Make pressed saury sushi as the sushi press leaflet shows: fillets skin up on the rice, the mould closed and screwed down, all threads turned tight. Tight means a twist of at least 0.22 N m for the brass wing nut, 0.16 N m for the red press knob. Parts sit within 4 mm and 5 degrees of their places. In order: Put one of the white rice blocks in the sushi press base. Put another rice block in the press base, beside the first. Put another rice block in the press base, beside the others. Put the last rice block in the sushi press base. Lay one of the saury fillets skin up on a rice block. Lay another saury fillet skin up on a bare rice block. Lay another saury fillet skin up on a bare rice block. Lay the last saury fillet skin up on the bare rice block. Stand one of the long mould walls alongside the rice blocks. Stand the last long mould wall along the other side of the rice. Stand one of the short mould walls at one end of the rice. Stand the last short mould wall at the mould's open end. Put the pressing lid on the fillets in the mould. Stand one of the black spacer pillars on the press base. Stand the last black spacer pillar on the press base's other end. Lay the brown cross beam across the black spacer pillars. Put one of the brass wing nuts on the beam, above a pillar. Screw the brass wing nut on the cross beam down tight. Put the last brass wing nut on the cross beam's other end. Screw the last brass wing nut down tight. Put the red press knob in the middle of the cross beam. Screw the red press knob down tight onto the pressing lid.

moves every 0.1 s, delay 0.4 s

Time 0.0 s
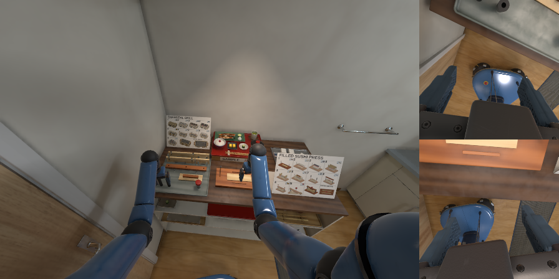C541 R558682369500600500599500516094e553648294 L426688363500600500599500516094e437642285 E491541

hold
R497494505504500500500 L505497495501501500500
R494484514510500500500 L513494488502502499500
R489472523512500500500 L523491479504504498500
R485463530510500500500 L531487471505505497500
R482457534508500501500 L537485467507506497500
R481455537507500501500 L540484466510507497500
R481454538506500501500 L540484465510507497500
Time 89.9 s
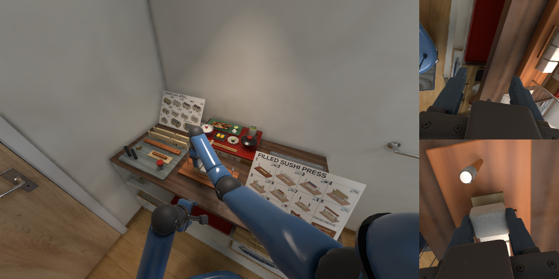C541 R482669387500600500542500591050e517620316 L481658311520588543530453583065e445660233 E491541

R500517499
R500514500500501500500
R499508500
hold
R500499499
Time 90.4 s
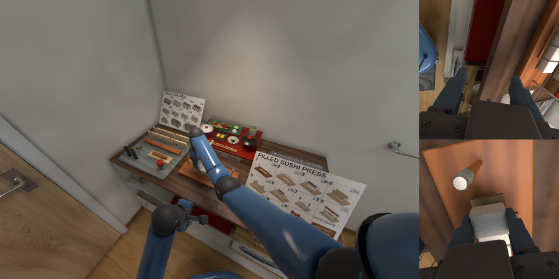C541 R482672387500600500543500590049e517620316 L481658311520588543530453583065e445660233 E491541

hold
hold
R500499500500500500516
hold
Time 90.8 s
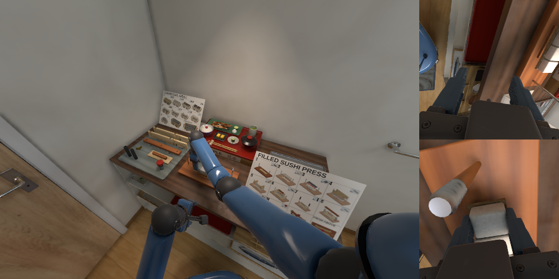C541 R482676387500600499544500590050e517620316 L481658311520588543530453583065e445660233 E491541

hold
hold
hold
hold
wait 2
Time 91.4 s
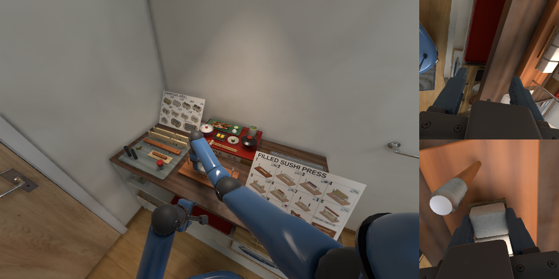C541 R482676387500600499544500590053e517620316 L481658311520588543530453583065e445660233 E491541

R501488500500499500500
R504475502 L502500500
R513465509500496500500 L511500502499501500500
R522460516500493500500 L523501504498503500500
R527456520502491501500 L535503507498505500500
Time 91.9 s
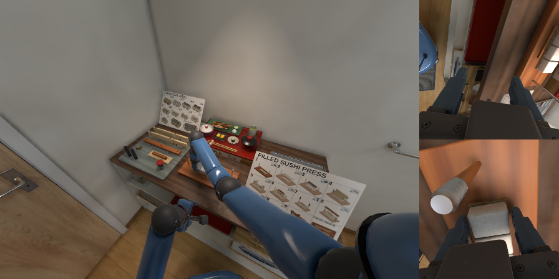C541 R482676387500600499544500590066e517620316 L481658311520588543530453583065e445660233 E491541

R529455522504490501500 L544503510497506500500
R530455523506490501500 L547503510497507500500
R529455523508490501500 L545504509496507500500
R529455523507490501500 L532508505496505501500
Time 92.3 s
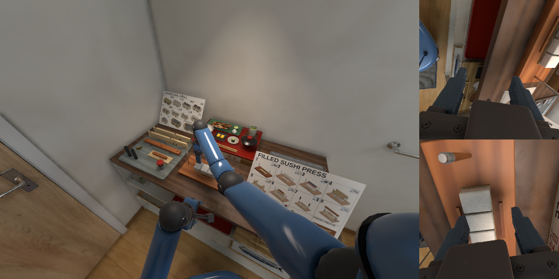C541 R489659393500600500537500593066e519617320 L488658313521589540532455583065e447660237 E491541

R529455523505490500500 L518511502497502501500
R528457520501491498500 L507508501
R525462517497492497500
R519476512493494497500
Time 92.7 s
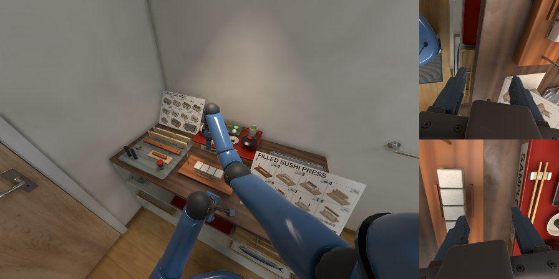C541 R501639403497599510522491597066e525611325 L507660317524591533541460582065e455658247 E491541

R512491507490496497500 L500499499500501500500
R506498502493498498500
hold
hold
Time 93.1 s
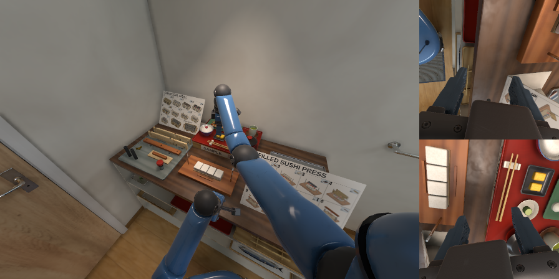C541 R513622412498600509508492599066e531596333 L510663318523592531542462582065e458657249 E491541

R500500499500500500500
L500500500
hold
hold
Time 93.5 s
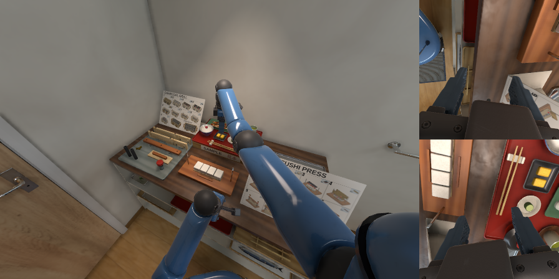C541 R516621413500600500505500600066e532582337 L510663318524592531542462582065e458657249 E491541

B498498499
B495493497
B491487495
R503498498 L502499498 B488482493
B485477490
R504497494 B481473487
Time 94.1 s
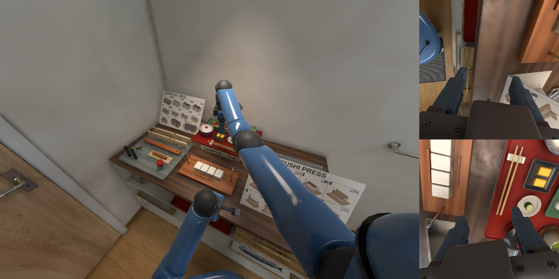C541 R516621412500600500505500600066e532582336 L510663318524592531542462582065e458657249 E491541

B478469484
B475466482
B473464482
B472461482
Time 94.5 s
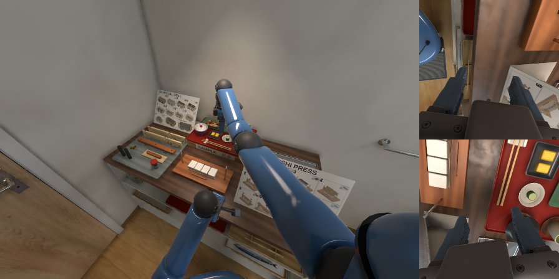C541 R516622411501600500505500600066e533583333 L511663316524592530542462582065e458657245 E491541

B471459482
B471458481
B470458480
B469457480
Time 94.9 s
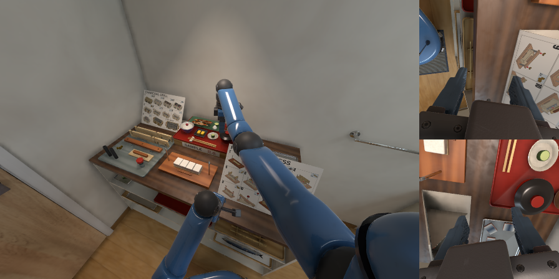C541 R517621412501600500505500600066e534584336 L511663317524592531542461582065e460658248 E491541

B469458480
B470459481
B471460482
B474463483
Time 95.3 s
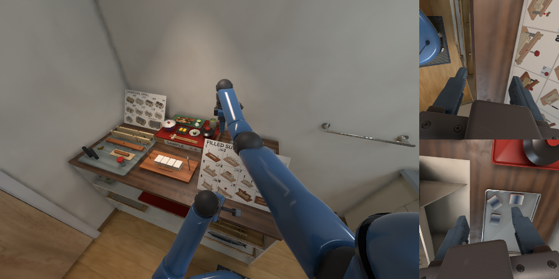C541 R517621411500600500505500600066e533583334 L511663316524592531542462582065e459658247 E491541

B476466484
B479469486
B481473488
B484478490
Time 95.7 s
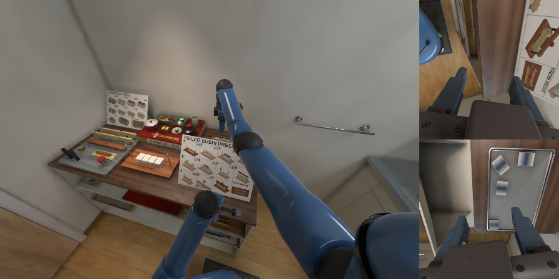C541 R516621412500600500505500600066e533584336 L511663317524592531542462582065e459658248 E491541

B487482492
B491487494
B495493496
hold
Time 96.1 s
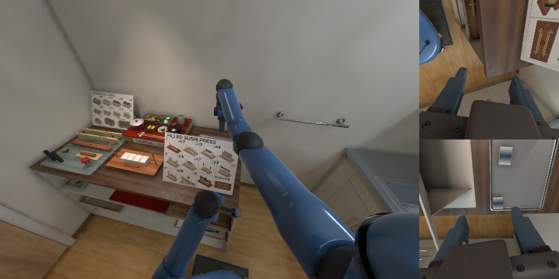C541 R516621412500600500505500600066e532583335 L510663317523592531543462582065e458658248 E491541

hold
hold
hold
hold
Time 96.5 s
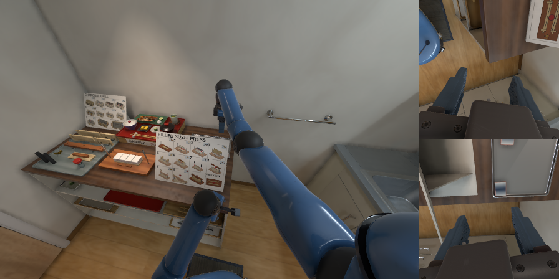C541 R515621413500600500505500600066e530583337 L509663318523592531543462582065e456658249 E491541

hold
hold
hold
hold
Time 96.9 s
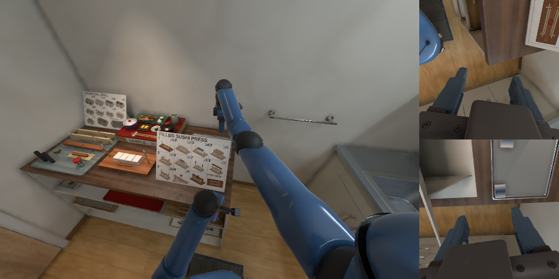C541 R516621412501600500505500600066e533583335 L511663317524592531542462582065e459658247 E491541

hold
B500500500
B500497502
B500493506
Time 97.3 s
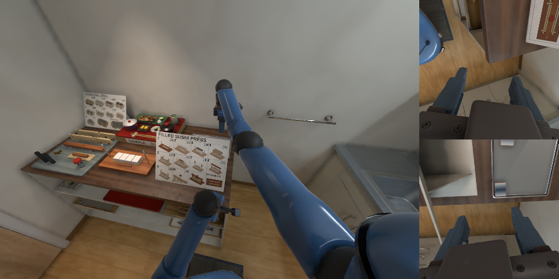C541 R516621412500600500505500600066e531583336 L510663317523592531543462582065e457658249 E491541

B501488511
B501483515
B502478518
B502474521
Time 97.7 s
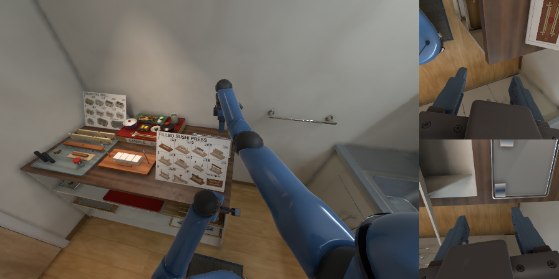C541 R516621412500600500505500600066e533583336 L511663317524592531542462582065e458658248 E491541

B502470525
B503467529
B504463533
B504459536
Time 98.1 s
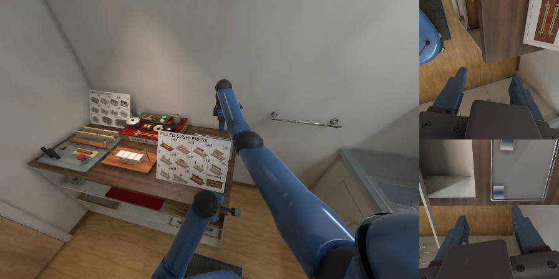C541 R516621412501600500505500600066e533583336 L510663317524592531542462582065e458658249 E491541

B504455539
B504452541
B505450544
B506448547
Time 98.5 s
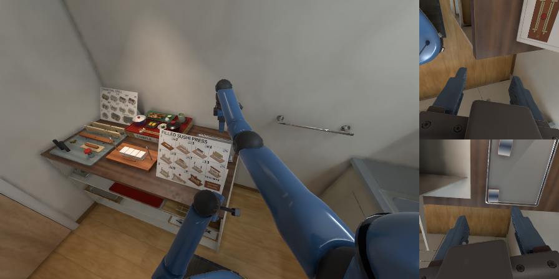C541 R516621412500600500505500600066e532583336 L510663317524592531542462582065e458658249 E491541

B507444549
B507442550
B507440552
B506438554
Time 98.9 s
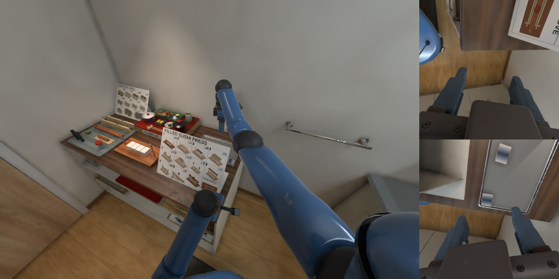C540 R515620413500600500505500600066e530582338 L509663319523592531543461582065e456658251 E491541

B506436556
B506434556
B507433557
B508433558
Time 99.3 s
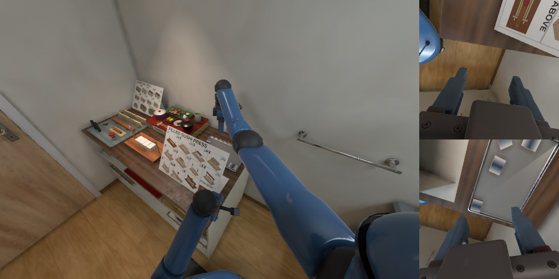C541 R515621413500600500505500600066e531582337 L509663318524592531542462582065e457658249 E491541

B508433558
B508434558
B508435558
B507435557
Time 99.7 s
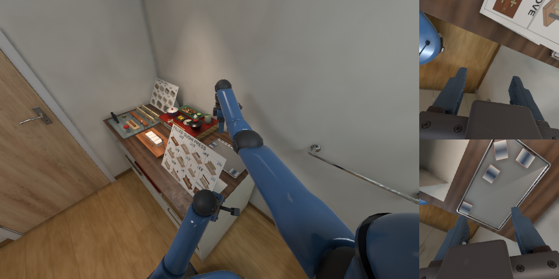C540 R515621413500600500505500600066e530582338 L509663318523592531543461582065e456658251 E491541

B506435556
B507436555
B507438554
B506440552
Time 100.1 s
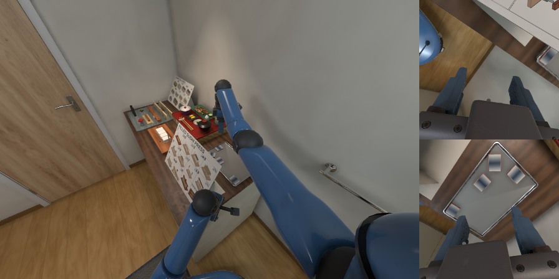C541 R515621413500600500505500600066e530582337 L509663318524592531543462582065e456658250 E491541

B507443549
B507445548
B506447546
B504450544
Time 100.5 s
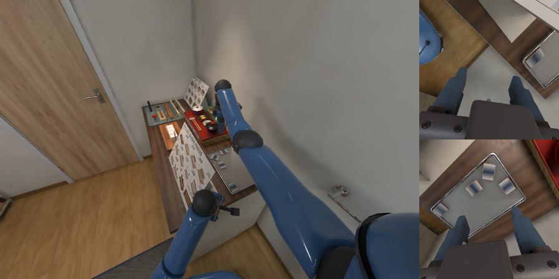C540 R515621413500600500505500600066e530582338 L509663318523592531543462582065e456658250 E491541

B504453541
B503456538
B503460535
B503465531
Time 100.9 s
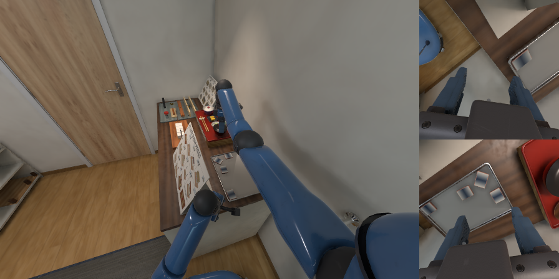C541 R516621413500600500505500600066e532582337 L510663318524592531542462582065e458657249 E491541

B503468528
B502472524
B502476521
B501480517
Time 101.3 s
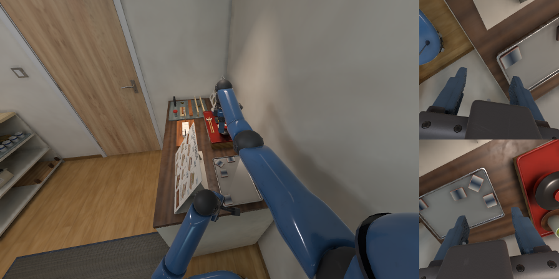C541 R516621413500600500505500600066e532582337 L510663318524592531543462582065e457657249 E491541

B501484513
B501489509
B501494506
hold
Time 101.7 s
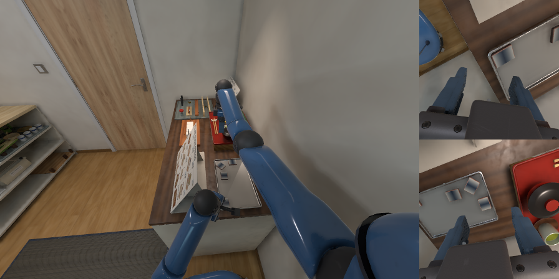C541 R516621413500600500505500600066e531582337 L510663318523592531543462582065e457657249 E491541

hold
B500499501
B500497502
B500496503
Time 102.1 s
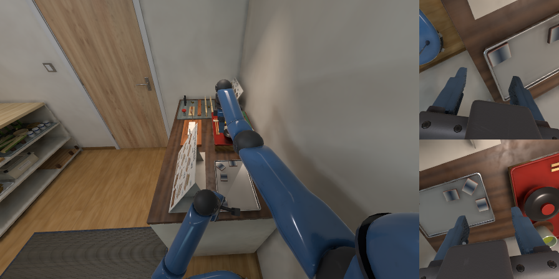C541 R516621413500600500505500600066e531582337 L510663318523592531543462582065e457657249 E491541

B500495503
B500495504
B500494505
B501494506
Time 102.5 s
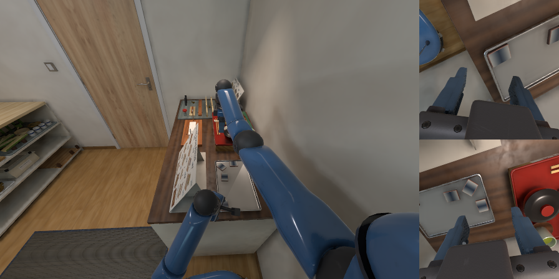C541 R516621413500600500505500600066e532582337 L510663318524592531542462582065e458657249 E491541

B501493507
B500492507
B500491507
B501491508
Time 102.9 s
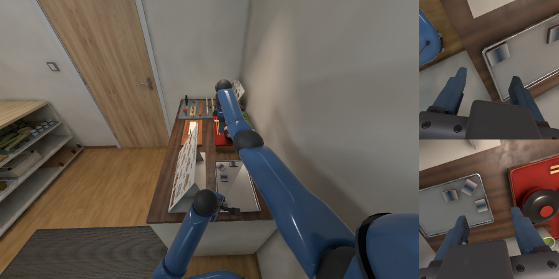C541 R516621413500600500505500600066e532582337 L510663318524592531542462582065e458657249 E491541

B501491508
B500490508
B500490509
B501490509
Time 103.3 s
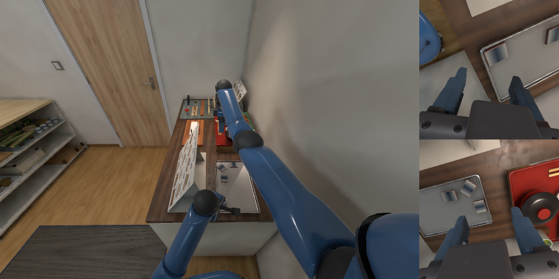C541 R516621413500600500505500600066e532582337 L510663318524592531542462582065e458657249 E491541

B501490509
B501489509
B501489509
B501489509
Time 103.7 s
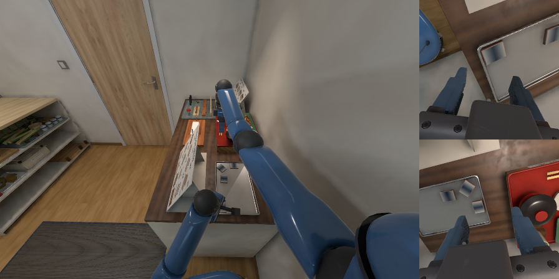C541 R516621413500600500505500600066e532582337 L510663318524592531542462582065e458657249 E491541

B500490509
B500490509
B501491508
B501491508
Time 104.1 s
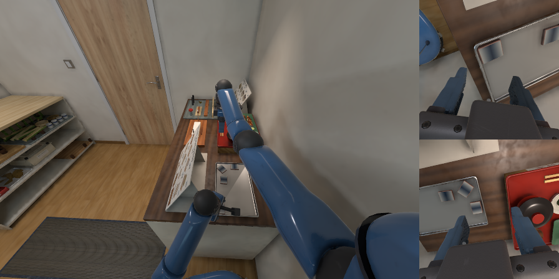C541 R516621413500600500505500600066e532582337 L510663318524592531542462582065e458657249 E491541

B501492507
B500492507
B500492507
B500493506
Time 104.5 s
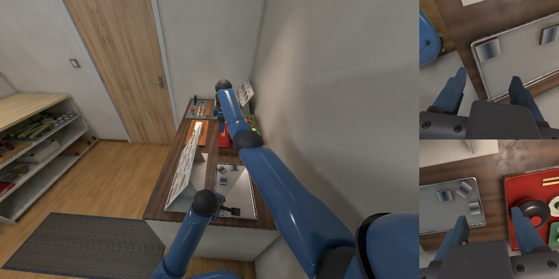C541 R516621413500600500505500600066e532582337 L510663318524592531542462582065e458657249 E491541

B501494505
B501495504
B500495504
B500496503
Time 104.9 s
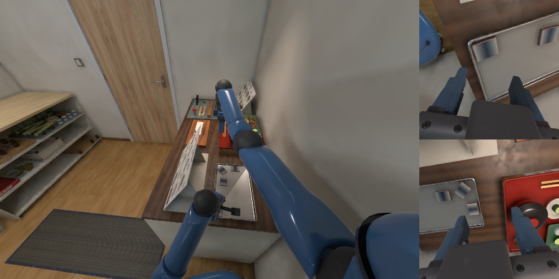C541 R516621413500600500505500600066e532582337 L510663318524592531542462582065e458657249 E491541

B500497503
hold
hold
hold
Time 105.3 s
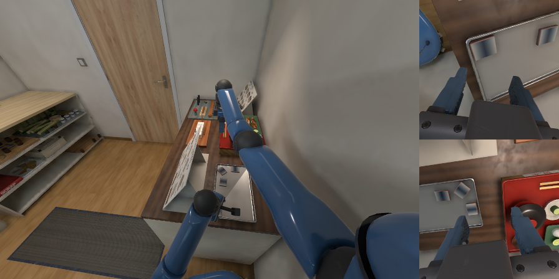C541 R516621413500600500505500600066e532582337 L510663318524592531542462582065e458657249 E491541

hold
hold
hold
hold
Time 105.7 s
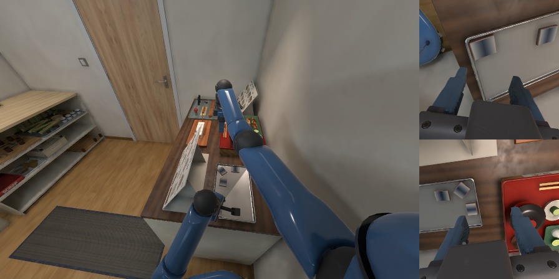C541 R516621413500600500505500600066e532582337 L510663318524592531543462582065e457657249 E491541

hold
hold
hold
hold
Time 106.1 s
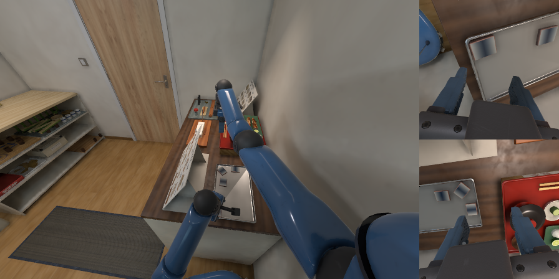C541 R516621413500600500505500600066e532582337 L510663318524592531542462582065e458657249 E491541

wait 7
L500500502
L502504512497498501500
L505510524495495503500
L508515538492493505500
L510518549490491506500
L510518552489490506500
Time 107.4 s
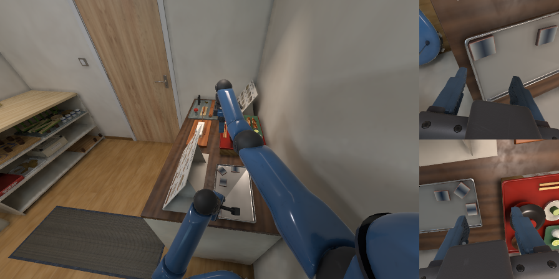C541 R516621413500600500505500600066e532582337 L510663319523592530542462582065e458657250 E491541

L509518551489490506500
L509516546491491505500
L508514540492492504500
L507513537493493504500
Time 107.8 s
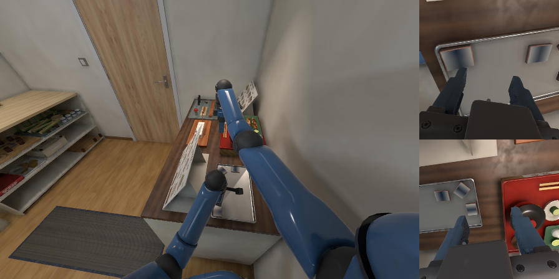C541 R516621413500600500505500600066e532582337 L514671337513597520534477591065e466652264 E491541

L507511532494494503500
L506508525496495502500
L503504514498498501500
hold
